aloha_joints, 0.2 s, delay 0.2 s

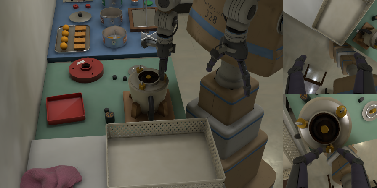R joints 120 5 -119 123 -54 10 -15, 284 -112 183, 0 0 -100, -78 -63 0, 38, tips 0 -27 146, 0 28 148. L joints 149 27 -119 113 -70 46 -98, 333 223 380, 0 0 -100, 0 -100 0, 126, tips 0 75 146, 0 -74 147. Torso joints 479. Base. Camera 1102 774 1103, -47 -59 -65, -78 63 0
[2.600, 0.464, -2.084, 1.979, -1.222, 0.800, -1.719, 1.00, 0.000, 0.075, 0.146, 0.000, -0.074, 0.147, 2.095, 0.093, -2.076, 2.155, -0.936, 0.182, -0.257, 0.30, 0.000, -0.027, 0.146, 0.000, 0.028, 0.148, 0.479, 0.000, 0.000, 0.000]

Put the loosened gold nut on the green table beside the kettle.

[2.600, 0.466, -2.082, 1.982, -1.221, 0.799, -1.716, 1.00, 0.000, 0.075, 0.146, 0.000, -0.074, 0.147, 2.083, 0.090, -2.084, 2.158, -0.933, 0.163, -0.259, 0.26, 0.000, -0.025, 0.146, 0.000, 0.024, 0.147, 0.479, 0.000, 0.000, 0.000]
